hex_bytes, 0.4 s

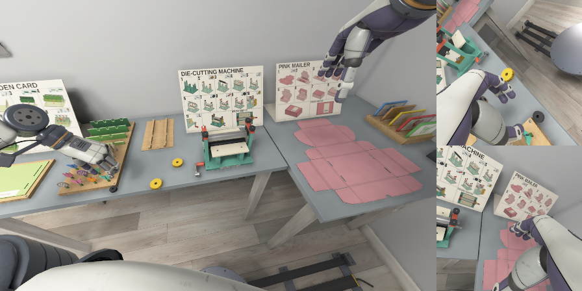R 232 135 308, 0 100 0, 23 0 97, 96, tips 15 -12 123, 21 106 124, 4 106 125, -13 107 122, -28 104 102. L -389 435 289, -7 100 1, -100 -7 3, 43, tips 15 -18 124, 24 -76 126, 6 -76 125, -10 -40 66, -21 -39 59. Base. Camera 540, 0 72 69, 100 0 0

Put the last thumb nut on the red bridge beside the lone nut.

80080080080080080000080080080080080080080080080080080080080080080080F7FA9ED8008008008C0800800800800800800800800800800800800800800800800800800
